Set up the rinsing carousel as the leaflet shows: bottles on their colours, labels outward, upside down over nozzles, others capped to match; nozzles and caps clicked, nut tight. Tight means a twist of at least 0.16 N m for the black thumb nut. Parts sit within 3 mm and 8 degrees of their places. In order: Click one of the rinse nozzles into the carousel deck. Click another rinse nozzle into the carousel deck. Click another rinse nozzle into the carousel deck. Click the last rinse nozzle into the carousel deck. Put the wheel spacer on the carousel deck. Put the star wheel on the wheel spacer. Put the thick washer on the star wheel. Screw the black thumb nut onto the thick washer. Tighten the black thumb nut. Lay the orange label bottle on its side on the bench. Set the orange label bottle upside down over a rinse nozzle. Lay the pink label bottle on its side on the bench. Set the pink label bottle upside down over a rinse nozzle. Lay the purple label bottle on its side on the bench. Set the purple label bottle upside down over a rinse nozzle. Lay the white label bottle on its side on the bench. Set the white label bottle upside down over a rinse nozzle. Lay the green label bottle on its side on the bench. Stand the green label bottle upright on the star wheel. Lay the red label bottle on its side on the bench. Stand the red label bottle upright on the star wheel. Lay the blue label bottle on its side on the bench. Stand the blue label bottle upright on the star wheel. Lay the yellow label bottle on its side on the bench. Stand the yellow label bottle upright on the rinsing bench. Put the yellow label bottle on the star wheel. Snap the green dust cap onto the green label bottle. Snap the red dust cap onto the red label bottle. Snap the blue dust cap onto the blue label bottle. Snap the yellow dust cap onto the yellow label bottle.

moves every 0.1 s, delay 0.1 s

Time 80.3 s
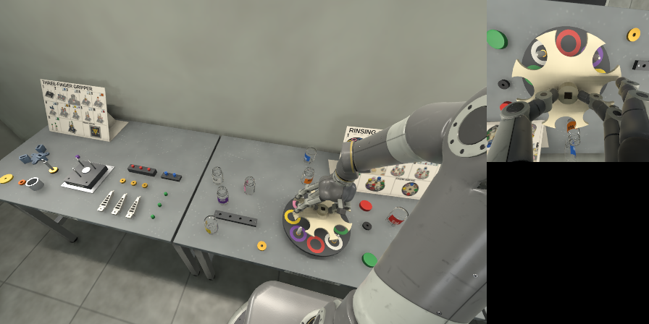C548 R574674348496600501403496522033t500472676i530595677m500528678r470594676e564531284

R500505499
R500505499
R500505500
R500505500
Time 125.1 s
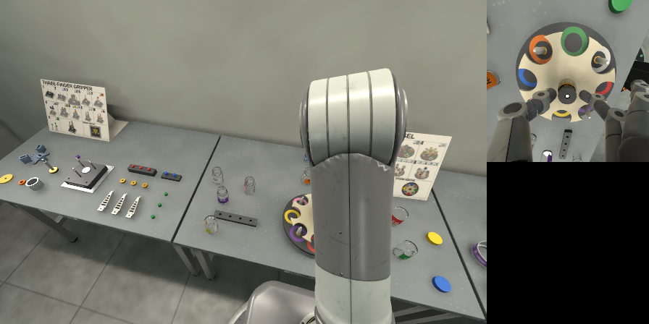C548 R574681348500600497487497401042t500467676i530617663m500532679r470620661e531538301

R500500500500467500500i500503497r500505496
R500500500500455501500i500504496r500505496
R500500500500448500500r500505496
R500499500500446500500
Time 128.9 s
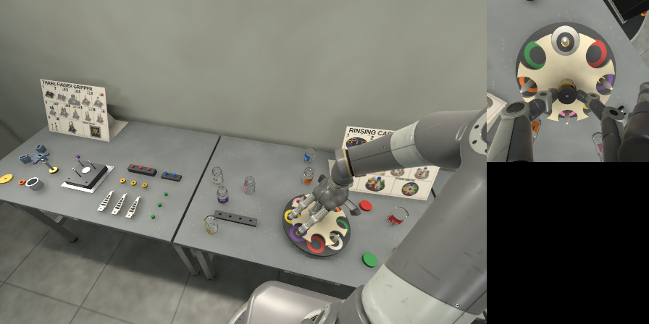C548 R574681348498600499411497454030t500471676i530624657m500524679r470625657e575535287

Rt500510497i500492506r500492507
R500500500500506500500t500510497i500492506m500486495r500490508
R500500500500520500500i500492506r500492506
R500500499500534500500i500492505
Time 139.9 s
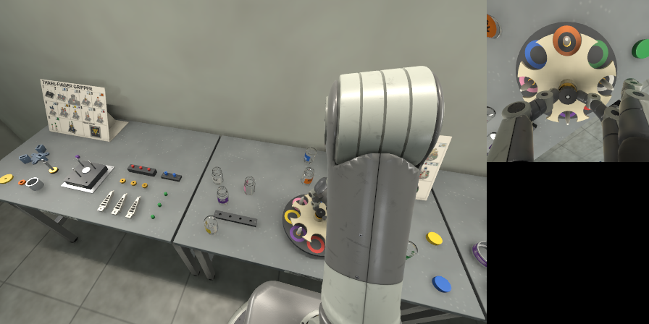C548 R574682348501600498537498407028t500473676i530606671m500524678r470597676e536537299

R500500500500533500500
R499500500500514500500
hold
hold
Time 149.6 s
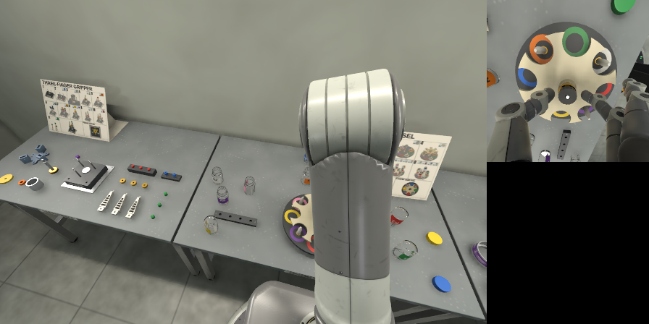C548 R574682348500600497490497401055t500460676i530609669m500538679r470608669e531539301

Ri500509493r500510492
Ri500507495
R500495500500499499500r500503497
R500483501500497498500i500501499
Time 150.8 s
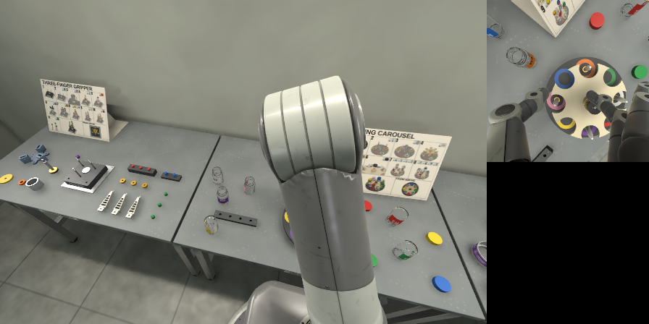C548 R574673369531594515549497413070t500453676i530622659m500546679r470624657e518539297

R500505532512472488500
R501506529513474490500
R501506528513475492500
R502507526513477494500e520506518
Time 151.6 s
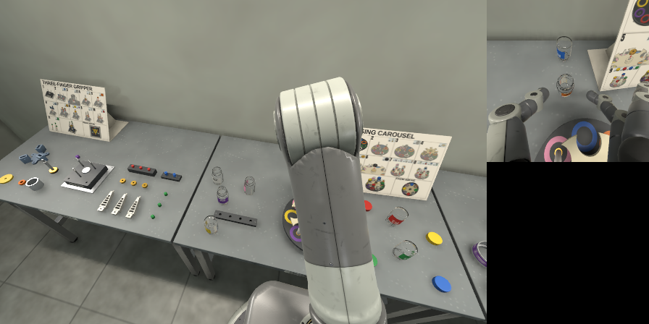C548 R574679394525573564594497467070t500453676i530622659m500546679r470624657e525545308

R500504501
hold
hold
hold
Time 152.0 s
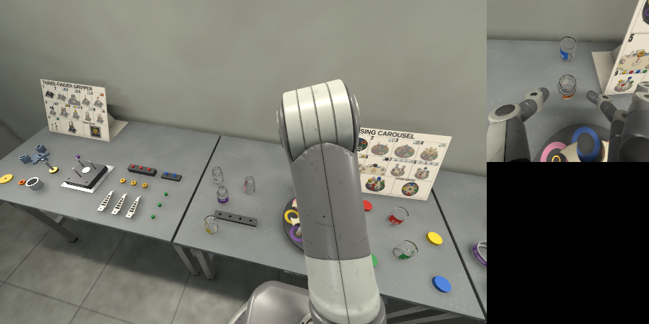C548 R574682395522571567596498471070t500453676i530622659m500546679r470624657e526547311

R503515508t500503500i500502498m500497500
R506530516t500505500m500495500
R507533519
R506525517t500505500i500503497m500495500e499525522
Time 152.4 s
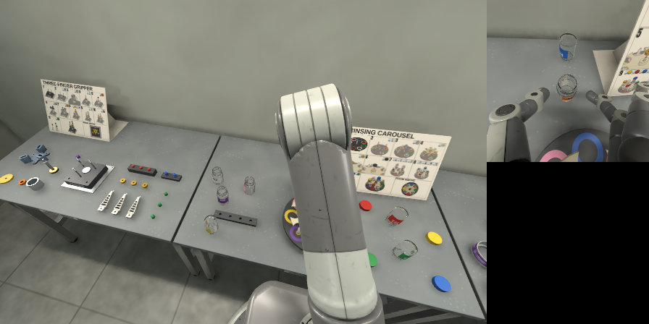C548 R576688399522571567596498471067t500454676i530622660m500544679r470624657e527553318

R504515511t500505500m500494500e498518514
R502508507t500506500m500494500e500509508
Rt500506500m500494500e500503503
R501501500t500506500m500494500
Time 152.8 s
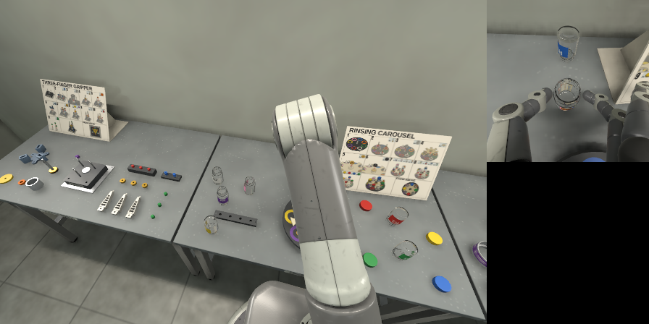C548 R578696405522571567596498471055t500460676i530621660m500538679r470624657e527561325

Rt500506499m500494499
R500499501499499500500t500502499m500497499
R497492502496496500500t500506498i500502498m500489497r500497503
R494485503492492501500t500512497i500498501m500481494r500493505
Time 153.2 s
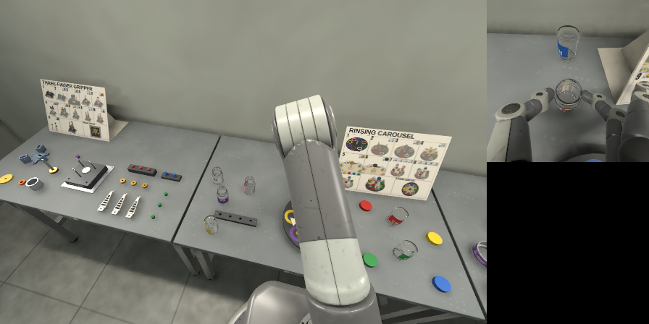C548 R578696405522571567596498471048t500464676i530621661m500535679r470624657e527561325

R492486503490490501500t500515496i500495504m500476493r500493506
R492492504490490501500t500515496i500493505r500492506
R490496505490490501500t500515496i500495504r500492506
R490497504490490500500i500497502r500492506
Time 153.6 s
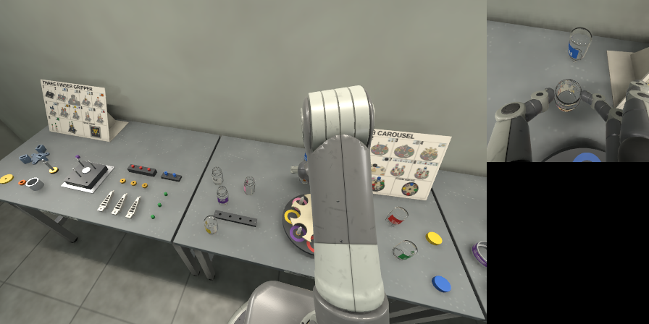C548 R574692406513580559599496484045t500464676i530613667m500533678r470617663e539553320

R492497504491491500500i500499500r500492505
R492497505492492500500r500492505
R491498505491491499500i500501499r500492505
R489499505490489498500r500492505e549511497
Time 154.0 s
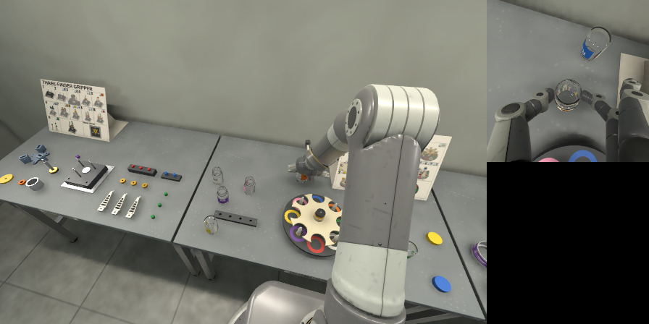C548 R570691408506587549600493498045t500464676i530604672m500533678r470608669e558551317

R488498506489488498500r500492504e539515501
R484499507487487498500r500493503
R482500508486485496500
R480500508484482494500r500496502
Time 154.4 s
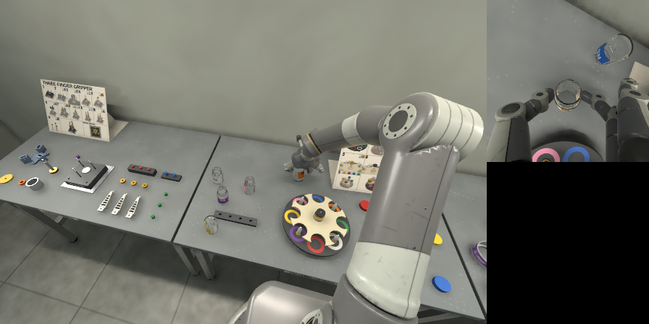C548 R565690410503594534598491518045t500464676i530603673m500533678r470598675e575557317

R476500509483480492500
R474501510483478489500
R472502511482476486500
R470502511482475483500
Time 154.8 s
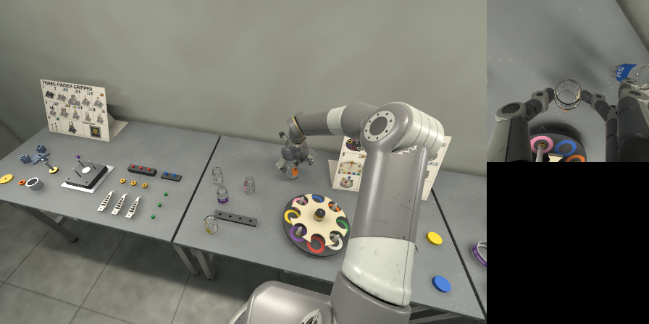C548 R555691414508599512586487549045t500464676i530603673m500533678r470595676e571567327

R468504511484473480500
R467507511486472478500
R467511511488472476500
R467515510490471475500
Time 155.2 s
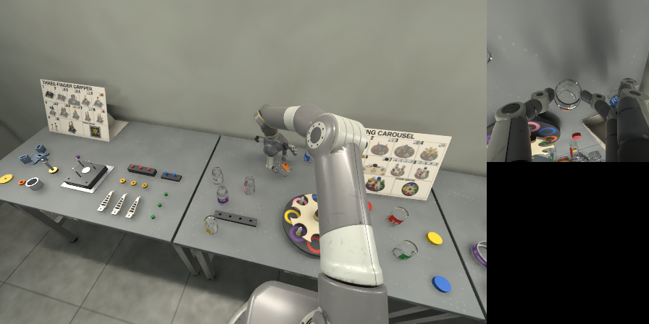C548 R542692418534594495556484582045t500464676i530603673m500533678r470594677e547582339

R468517509493472475500
R472519508496474477500
R478520506498479481500
R488518503500488489500
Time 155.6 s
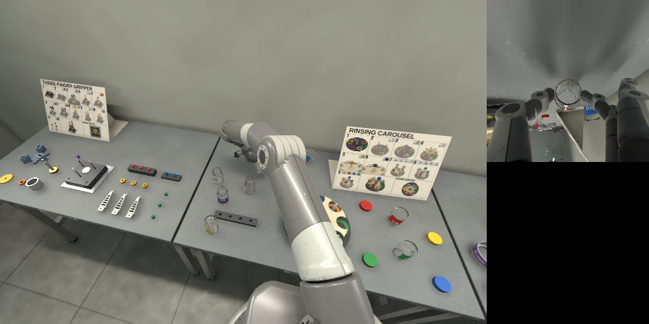C548 R530699423564577505512484598045t500464676i530603673m500533678r470594677e521598341

R495514502501495495500
hold
R499502500
hold
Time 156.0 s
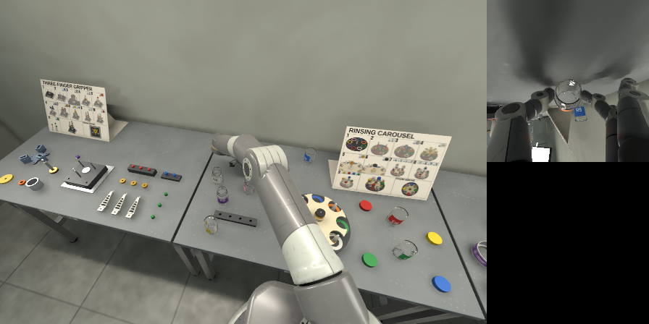C548 R527705424571569512499484599045t500464676i530603673m500533678r470594677e514605340

hold
Rt500509498i500503498m500486497
Rt500502500i500501500m500498500
Rt500499500m500501500
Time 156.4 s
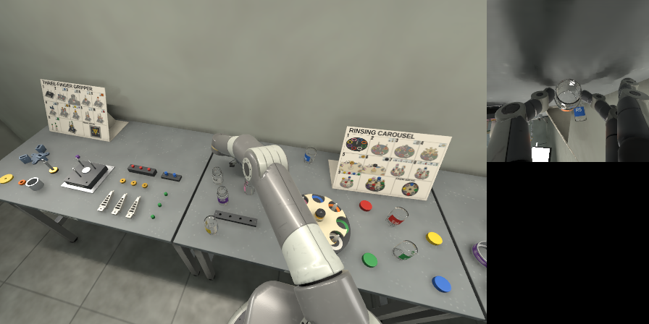C548 R527705424571569512499484599046t500464676i530603674m500533678r470594677e514605340

Rt500497500m500502500
Rt500496500m500503500
Rt500493500i500504498m500506500r500506497
Rt500491500i500512492m500509500r500517491
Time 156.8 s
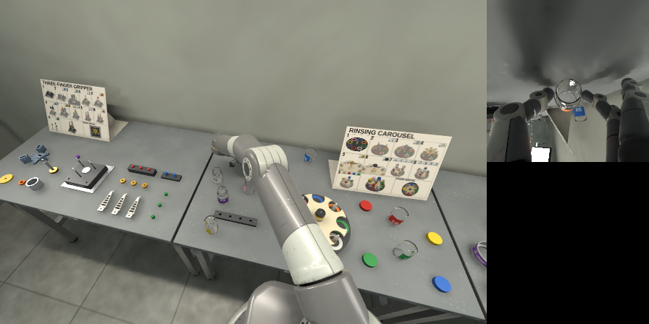C548 R527705424571569512499484599052t500461676i530604673m500536678r470594677e514605340

Ri500515489r500517491
Ri500510492r500516490
Rt500498500r500515489
R502500500500499504500i500505496r500513490e513490502
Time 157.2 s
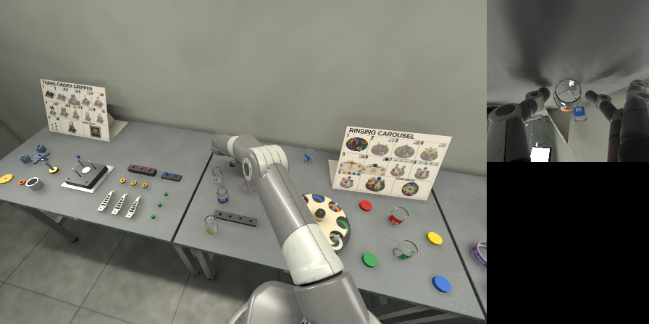C548 R527705424571569512499484599067t500454676i530614666m500544678r470613667e514605340

R506498500500498513500i500507495
R511496500501497522500r500504496
R512496499501497526500i500505496
R511496499500496528500i500506494r500501499
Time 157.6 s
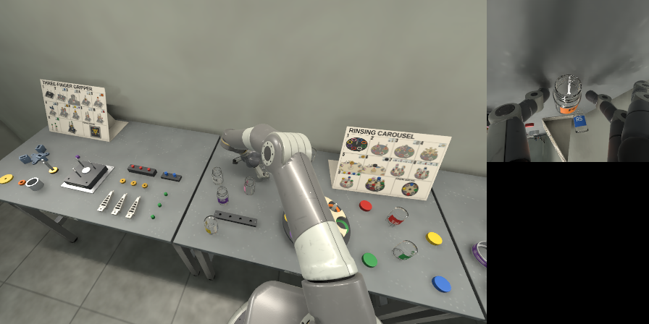C548 R529705424554583515499482598068t500454676i530619662m500544678r470623658e526594341

R510497500500496529500
R511497500500496528500
R512498500500496528500i500505496
R512499500500497528500i500505496e575508488
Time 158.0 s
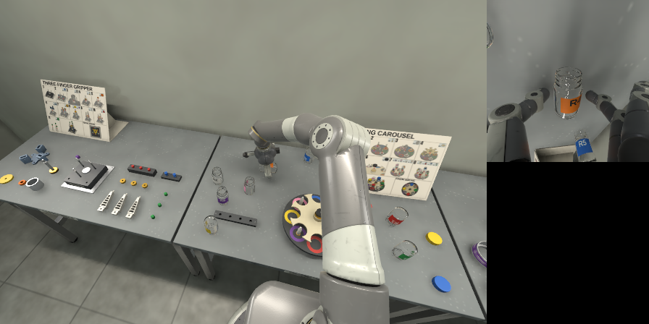C548 R533704424516597517500482598068t500454676i530620662m500544678r470625657e554582338

R513500500500496529500
R513501500500496530500i500503497
R514502501500496531500
R514503501500496532500
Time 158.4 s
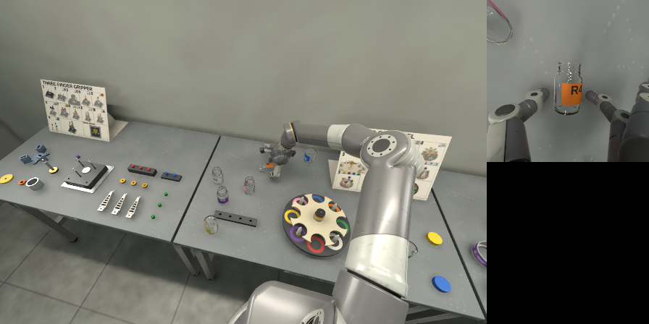C548 R536704424474595517501483599068t500454676i530624658m500544678r470625657e585589333

R514504501500496533500
R513504501500496531500
R510504500500498524500
R506503500500499516500
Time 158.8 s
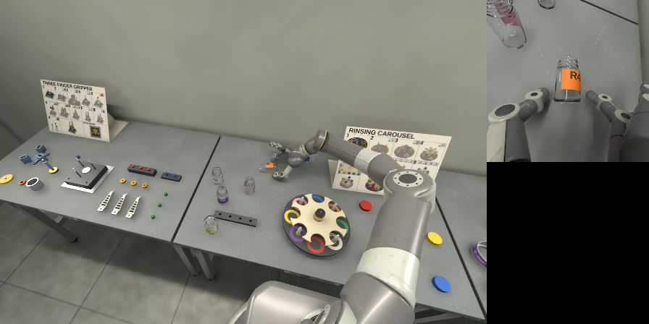C548 R541705424434574514503484599068t500454676i530625657m500544678r470625657e606615325

R503502500500499509500
R501502500500500504500
hold
R499500500500500501500
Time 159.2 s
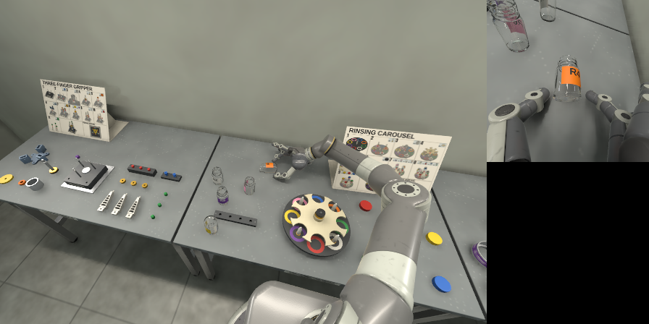C548 R542705424426566514504484599068t500454676i530625657m500544678r470625657e608624323

hold
R500500500
hold
hold
R499500501500499500500t500505500m500495500
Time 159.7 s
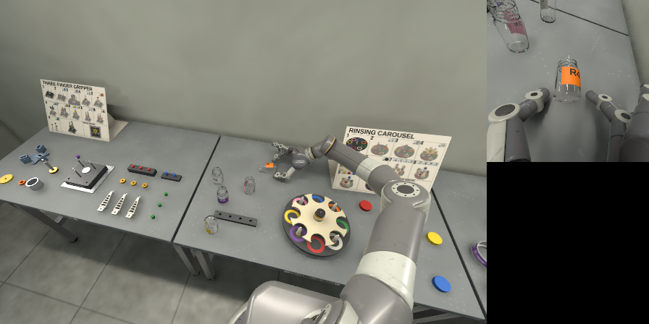C548 R542705424426566514504484599068t500454676i530625657m500544678r470625657e608625323

R498500501500498500500
R498500501t500505500m500495500
Rt500505500m500495500
Rt500505500m500495500
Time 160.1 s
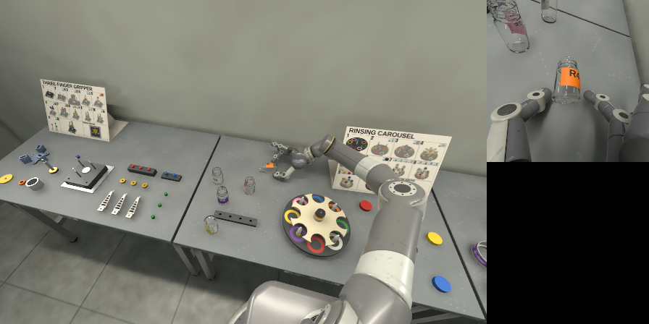C548 R541705424426566512502484599059t500458676i530625657m500540678r470625657e607625324

Rt500505500m500495500
Rt500505500m500494500
Rt500505500m500494500
Rt500501500m500499500
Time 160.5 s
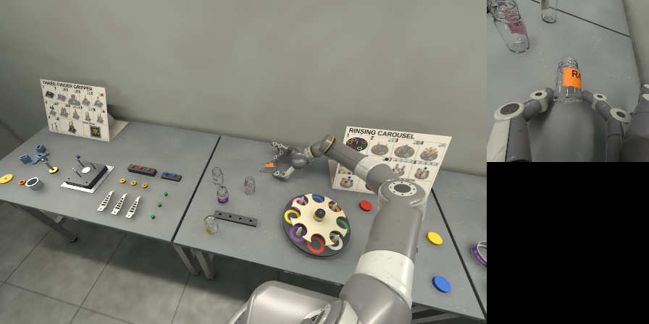C548 R542705424426566512502484599048t500463676i530625657m500534679r470625657e607625324

Rt500507498i500497502m500488496r500497502
Rt500515496i500493506m500476492r500493506
Rt500522493i500493506m500467487r500493506
Ri500492506m500469489r500492506
R500498499500501499500t500522494i500492506m500468489r500492506
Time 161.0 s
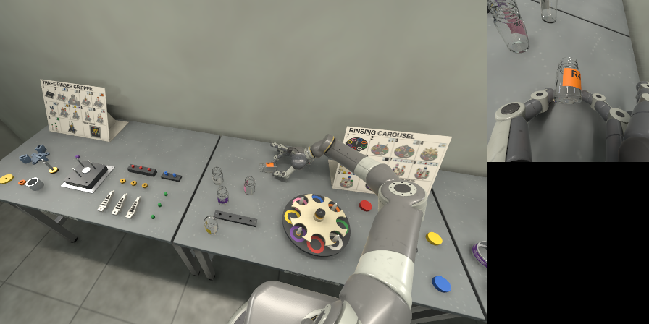C548 R542705424426566512502484599045t500464676i530619661m500532677r470619661e607625324

R503487496500505495500i500492506r500492506e513482490
R507476491500510491500i500492505r500492505
R511475485500515489500t500521494i500492505r500492505
R513481480499517487500i500492505r500492505
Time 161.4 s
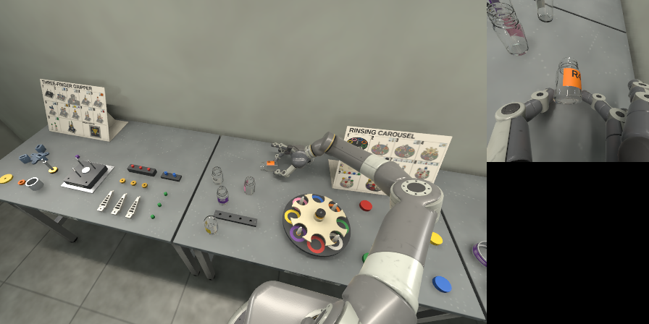C548 R543700422432571518509484598044t500465675i530610668m500532677r470610668e612616320

R514485479497517486500i500492505r500492505e503439481
R514485480496517487500i500492504r500492504
R514487481495517488500
R514487481494517488500i500496502
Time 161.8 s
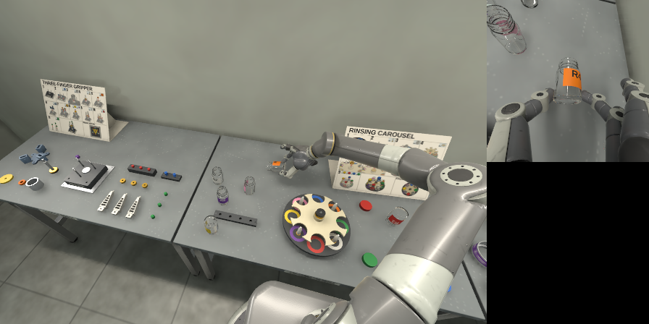C548 R550693414454583531532483593044t500465675i530601674m500532677r470601674e614590311

R514487480493518487500i500496502r500496501
R516486479491520486500
R517484478489522486500
R520483476487525486500
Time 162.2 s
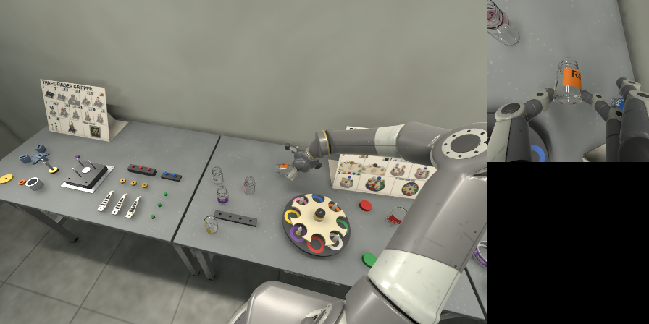C548 R557688405480593531554484583044t500465675i530595676m500532677r470595676e596563309

R524481473483528486500e453472501
R524480472481529487500e465485504
R524481473480529489500e475496508
R524483475479528491500e484505512
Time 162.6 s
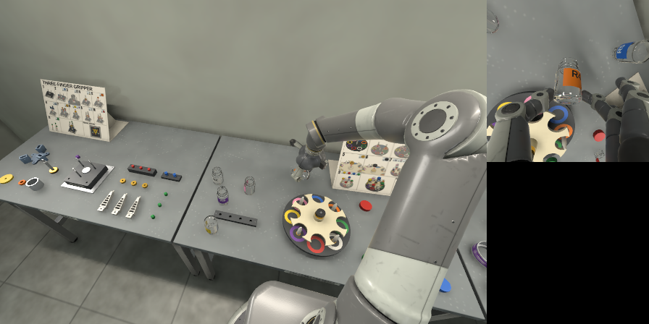C548 R569679391510599508584487553044t500465675i530595677m500532677r470594676e575549309

R523484475479527494500
R523485475479527496500
R523485475478527498500
R524485476478528501500
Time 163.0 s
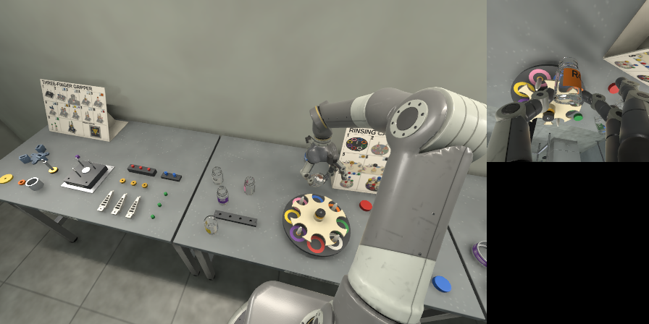C548 R579672380515596477597491522044t500465675i530595677m500532677r470594676e573552313

R525486476479528503500
R525488475480528505500
R524490475481527507500
R519500480485521507500
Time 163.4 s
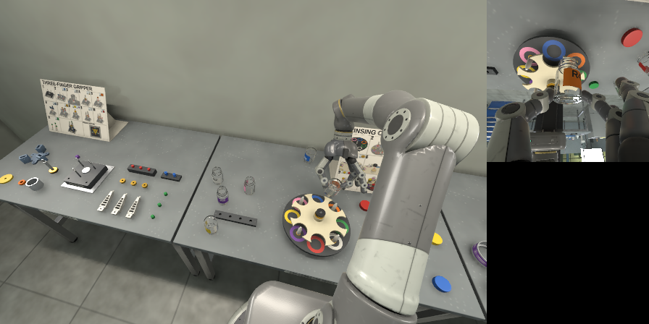C548 R590665368495585447598495481044t500465675i530595677m500532677r470594676e578560319

R511513488490514506500e521525508
R503521494494507503500e515522508
R501523498
R499517500
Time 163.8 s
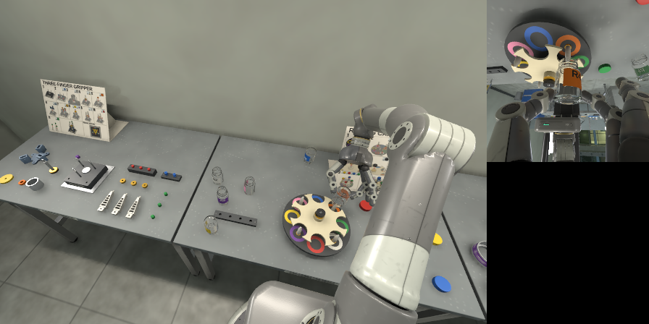C548 R595669362475575438592497460044t500465675i530595677m500532677r470594676e586570322

R499508501
R500503500
hold
hold
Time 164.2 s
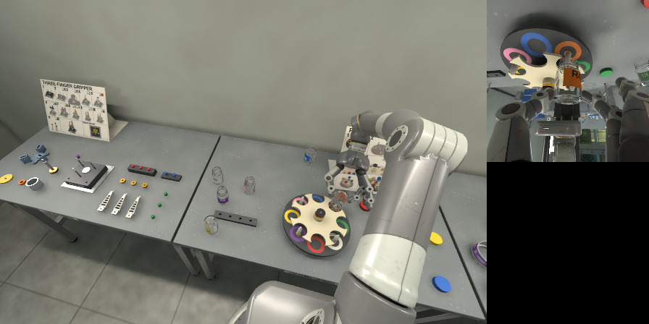C548 R595674362475574438592497460044t500465675i530595677m500532677r470594676e587573323

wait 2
R500501500
R500503501500500501500
R500505501
R500505500
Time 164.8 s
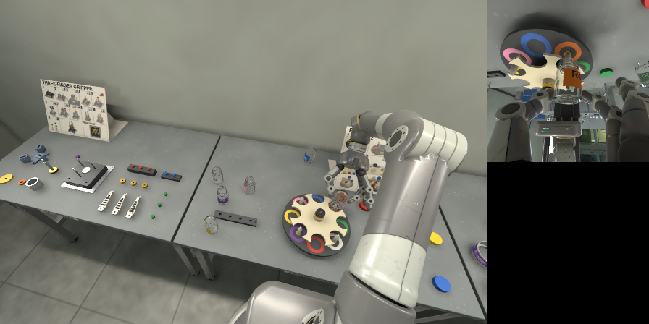C548 R595674362475574438592497460044t500465675i530595677m500532677r470594676e587573324

R499505499
R499506499
R500506500
R500505500
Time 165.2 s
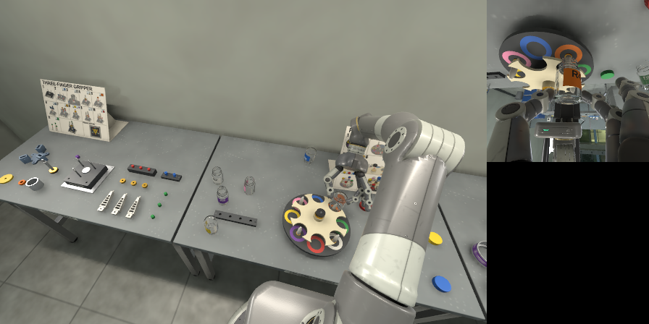C548 R595677362475574438592498460044t500465675i530595677m500532677r470594676e588575324

R500505500
R500505500
R500505500
R500506500
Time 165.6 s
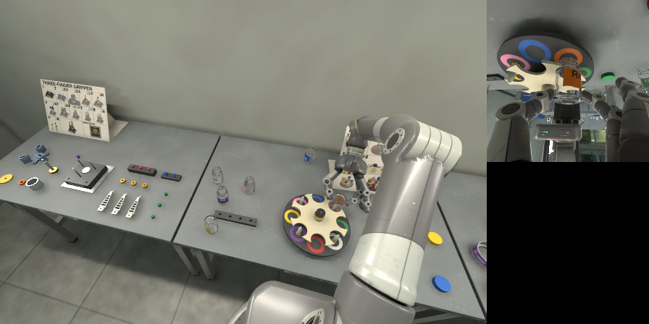C548 R595679362475574438592498460044t500465675i530595677m500532677r470594676e588576325

R500506500
R500504500
hold
hold
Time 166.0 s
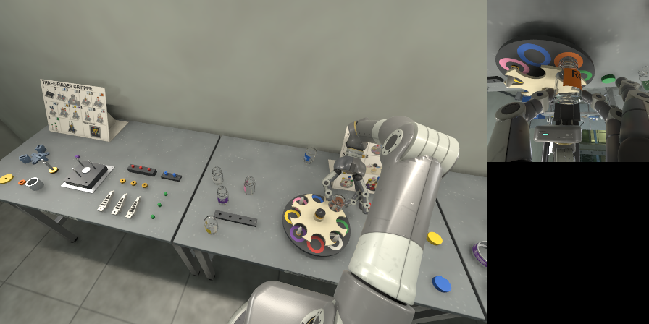C548 R595682362475574438592498460044t500465675i530595677m500532677r470594676e588577325

hold
R500500500500496500500
R499500500500493500500
R499500501500495500500
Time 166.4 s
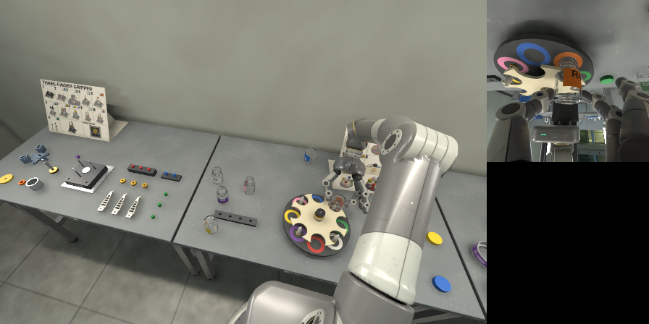C548 R595682362477574437593498464044t500465675i530595677m500532677r470594676e588577326

hold
hold
hold
Rt500516496m500476493
Rt500505499m500491498
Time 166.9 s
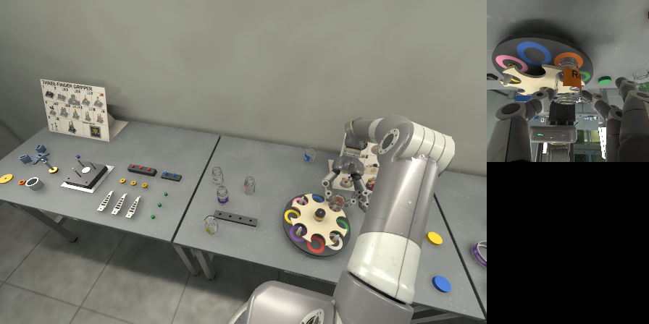C548 R595682362479574436594498466044t500465675i530595677m500532677r470594676e587577326

Rt500499500m500501500
Rt500498500m500502500
Rt500497500m500503500
Rt500496500m500503500
Rt500488500i500515492m500511500r500514493
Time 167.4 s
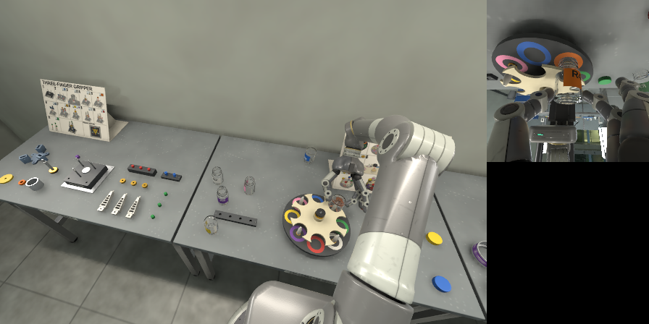C548 R595682362479574436594498466051t500462675i530595677m500536678r470594676e587577326

Rt500490500i500519489m500509500r500517491
Ri500519489r500521488
Rt500497500i500516489r500515490
R500497500i500512490r500512491
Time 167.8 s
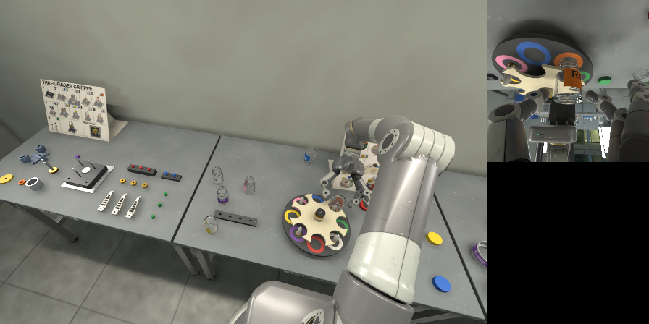C548 R595682362479574436594498466069t500453675i530613666m500545678r470613666e587577326

R499485499501499499500i500509493r500509493
R496473500504496498500r500507495
R485470504510490497500
R472476508515483496500i500501499e480455477
